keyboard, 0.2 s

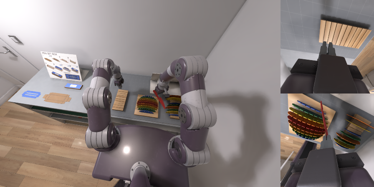R 168 679 423, 2 100 0, 91 -1 42, 1. L -196 737 556, -1 100 1, -15 0 -99, 8. Base. Camera 872, 0 84 55, 100 0 0

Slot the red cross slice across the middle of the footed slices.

R> a37 r1 s5 e13 x1
